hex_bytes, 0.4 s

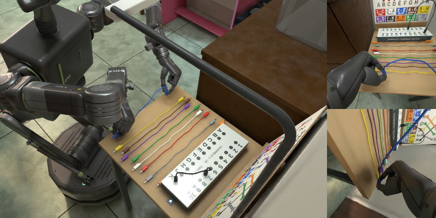R -181 861 558, -48 70 -54, 78 5 -62, 0, tips 15 37 124, 16 59 126, 7 44 69, -10 40 61, -21 40 55. L 15 826 753, -22 85 -48, -91 0 41, 0, tips 15 -37 124, 16 -59 126, 7 -45 62, -10 -43 56, -22 -42 51. Base. Camera 900, 0 79 62, 100 0 0

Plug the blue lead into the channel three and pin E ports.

76AA5C6A381FB2E9D6FFE80080080080581B80A8018037CC8028057DB7FC8027ED9915CF7EE8877FD71CFF3800800800800800800800800800800800800800800800800800800
